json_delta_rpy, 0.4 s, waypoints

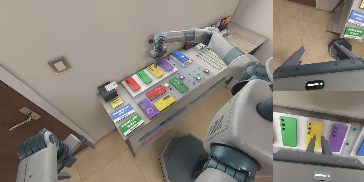R 640 -355 79, 1 0 -100, -34 -94 0, 23. L 541 482 252, 0 0 -100, 0 -100 0, 128. Base. Camera 270 375 866, 38 -43 -82, -81 -59 -6

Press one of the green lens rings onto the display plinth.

{"right": {"position": {"x": -91.3, "y": -148.3, "z": -22.8}, "rotation": {"roll": 0.1, "pitch": 0.3, "yaw": 0.0}}, "left": {"position": {"x": -0.1, "y": -1.0, "z": 0.6}, "rotation": {"roll": 0.1, "pitch": 0.0, "yaw": 0.0}}, "base": {"forward": 0.0, "left": -0.1, "turn_left": 0.0}}
